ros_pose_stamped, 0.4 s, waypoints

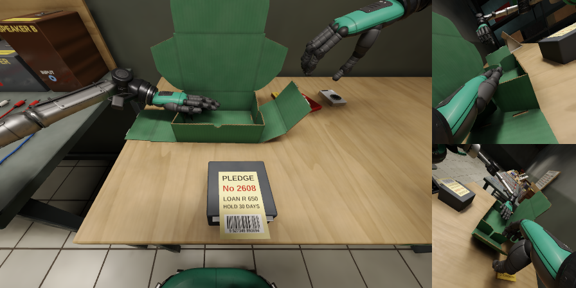R 595 -263 180, 1 17 -98, 2 98 17, 62, tips 15 9 124, 21 85 125, 4 85 125, -12 86 122, -27 88 109. L 593 80 12, -16 -45 -88, -11 89 -44, 28, tips 51 -105 73, 27 -143 97, 4 -153 102, -18 -145 98, -39 -121 88. Base. Head 0 30. Camera 233 0 333, 65 0 -76, 0 -100 0
right_pose: {position: {x: 0.5945, y: -0.2635, z: 0.1798}, orientation: {x: 0.009, y: 0.996, z: 0.088, w: 0.004}}
right_gripper: {position: 0.0617}
right_thumb: {thumb_x: 0.0151, thumb_y: 0.0085, thumb_z: 0.1242}
right_index: {index_x: 0.0207, index_y: 0.0851, index_z: 0.1252}
right_middle: {middle_x: 0.0041, middle_y: 0.0855, middle_z: 0.1251}
right_ring: {ring_x: -0.0124, ring_y: 0.0862, ring_z: 0.1218}
right_little: {little_x: -0.0271, little_y: 0.0884, little_z: 0.1088}
left_pose: {position: {x: 0.5926, y: 0.0801, z: 0.0121}, orientation: {x: 0.035, y: -0.969, z: 0.230, w: 0.089}}
left_gripper: {position: 0.0277}
left_thumb: {thumb_x: 0.0514, thumb_y: -0.1054, thumb_z: 0.0734}
left_index: {index_x: 0.0270, index_y: -0.1434, index_z: 0.0972}
left_middle: {middle_x: 0.0039, middle_y: -0.1529, middle_z: 0.1022}
left_ring: {ring_x: -0.0175, ring_y: -0.1447, ring_z: 0.0975}
left_little: {little_x: -0.0395, little_y: -0.1211, little_z: 0.0877}
base: {forward: 0.0000, left: 0.0000, turn_left: 0.000}
head: {pan: 0.001, tilt: 0.518}

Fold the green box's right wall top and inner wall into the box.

right_pose: {position: {x: 0.5980, y: -0.3202, z: 0.1445}, orientation: {x: 0.009, y: 0.999, z: 0.054, w: 0.003}}
right_gripper: {position: 0.0619}
right_thumb: {thumb_x: 0.0151, thumb_y: 0.0082, thumb_z: 0.1243}
right_index: {index_x: 0.0207, index_y: 0.0856, index_z: 0.1252}
right_middle: {middle_x: 0.0041, middle_y: 0.0853, middle_z: 0.1251}
right_ring: {ring_x: -0.0124, ring_y: 0.0863, ring_z: 0.1217}
right_little: {little_x: -0.0270, little_y: 0.0886, little_z: 0.1088}
left_pose: {position: {x: 0.5897, y: 0.0815, z: -0.0078}, orientation: {x: 0.040, y: -0.965, z: 0.236, w: 0.108}}
left_gripper: {position: 0.0278}
left_thumb: {thumb_x: 0.0514, thumb_y: -0.1054, thumb_z: 0.0744}
left_index: {index_x: 0.0271, index_y: -0.1433, index_z: 0.0972}
left_middle: {middle_x: 0.0039, middle_y: -0.1530, middle_z: 0.1020}
left_ring: {ring_x: -0.0176, ring_y: -0.1448, ring_z: 0.0974}
left_little: {little_x: -0.0405, little_y: -0.1229, little_z: 0.0839}
